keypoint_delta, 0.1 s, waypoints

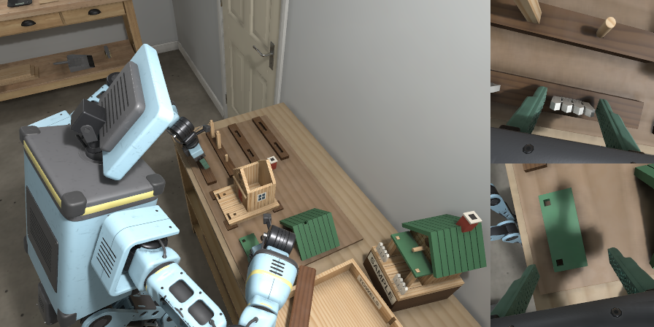R 61 988 523, -14 94 31, 91 -1 42, 90. L -179 1029 980, 29 95 12, 41 -1 -91, 64. Base. Camera 1923, 0 73 68, 100 0 0

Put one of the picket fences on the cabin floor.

R500500500501500501501500499 L500504500501498499502499499 B500500500
